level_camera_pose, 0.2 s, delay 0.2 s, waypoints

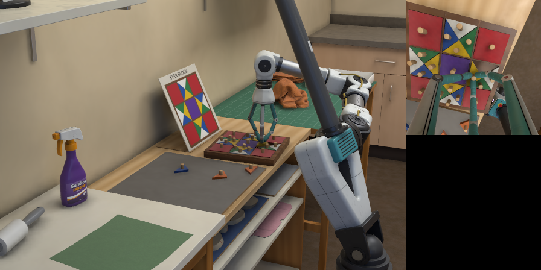R 223 778 2267, 0 100 1, 79 1 -61, 7, tips 0 -9 198, 9 5 198, -9 5 199. Base. Camera 1590, 0 32 95, 100 0 0
R556695817500600501579501439007t500500500i500500500m500500500 B500500500

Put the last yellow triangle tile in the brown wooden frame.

R556697817500600501579501439000t500511496i484492493m516492494
